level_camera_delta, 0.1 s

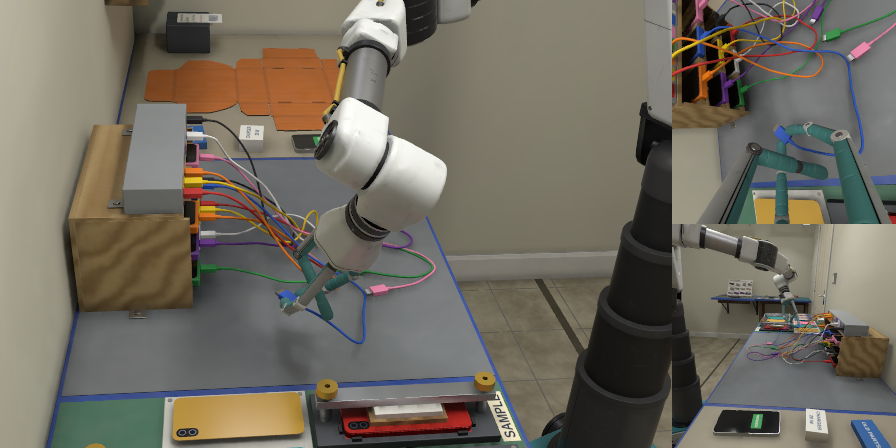R -25 667 948, -42 82 38, 60 57 -56, 39, tips 0 53 154, 12 2 198, -12 2 198. Base. Camera 1596, 3 50 86, 100 -5 0

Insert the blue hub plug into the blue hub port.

R502456516500484500485i483498494m517498494
